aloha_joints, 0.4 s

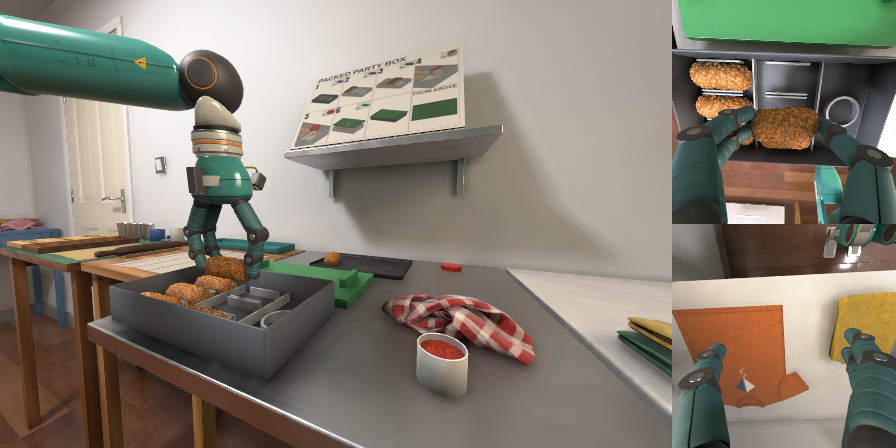R joints -57 104 106 96 -72 109 107, 379 -493 236, 0 0 -100, 0 100 0, 126, tips 0 -75 146, 12 74 147, -12 74 147. L joints 92 99 -57 132 -84 84 -33, 408 307 83, 10 4 -99, -2 -100 -4, 67, tips 0 44 146, 12 -39 146, -12 -41 147. Torso joints 372. Base. Head 24 4. Camera 177 37 161, 91 40 -7, 40 -92 0
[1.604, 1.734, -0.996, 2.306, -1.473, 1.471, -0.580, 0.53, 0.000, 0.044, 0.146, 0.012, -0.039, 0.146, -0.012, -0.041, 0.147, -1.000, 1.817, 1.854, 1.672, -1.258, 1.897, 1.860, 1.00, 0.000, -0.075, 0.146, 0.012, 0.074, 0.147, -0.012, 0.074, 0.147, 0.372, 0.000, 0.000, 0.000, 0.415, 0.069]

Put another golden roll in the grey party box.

[1.528, 1.712, -1.032, 2.319, -1.566, 1.402, -0.559, 0.42, 0.000, 0.039, 0.146, 0.012, -0.036, 0.146, -0.012, -0.036, 0.147, -1.000, 1.816, 1.854, 1.672, -1.258, 1.897, 1.860, 1.00, 0.000, -0.075, 0.146, 0.012, 0.074, 0.147, -0.012, 0.074, 0.147, 0.372, 0.000, 0.000, 0.000, 0.415, 0.070]
